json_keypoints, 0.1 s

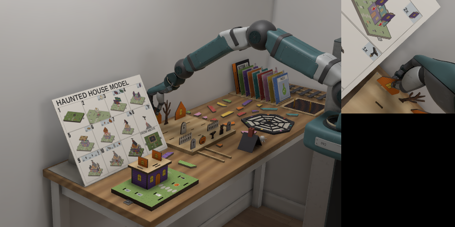R 67 -755 904, -4 -6 -100, 4 -100 6, 0, tips 15 39 124, 22 54 125, 4 54 126. Base. Camera 1556 483 1620, -74 -58 -35, -62 78 3
{"arm": {"points": [71.9, -747.2, 1024.0, 66.7, -744.8, 903.7, 67.6, -764.8, 904.9], "thumb": [14.8, 39.4, 124.3], "index": [21.8, 54.2, 125.4], "middle": [4.2, 53.8, 125.7]}, "base": [0.0, 0.0, 0.000]}

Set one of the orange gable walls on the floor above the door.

{"arm": {"points": [73.4, -698.7, 1037.9, 68.1, -695.9, 917.6, 69.0, -715.8, 918.8], "thumb": [15.7, 48.0, 121.4], "index": [21.1, 48.3, 123.3], "middle": [4.3, 50.1, 124.1]}}
